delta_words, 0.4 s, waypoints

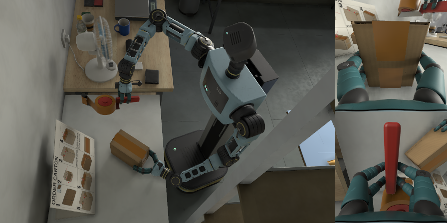R -109 1278 830, -7 96 -26, 27 -23 -93, 15, tips 19 -15 130, 19 16 130, -19 15 130, -19 -16 131. L 7 1429 549, -86 0 51, 51 0 86, 106, tips 19 59 131, 19 -62 131, -19 -62 131, -19 60 132. Base. Camera 1489, 9 85 51, 99 -10 0

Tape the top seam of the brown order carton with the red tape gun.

R left 2 down 87 away 47 tipaway 9 cw 2 tipright 3 close 15t500530482i500458470m500459469r500547460 L right 0 close 15t500486503i500517504m500520504r500482504 B500500500
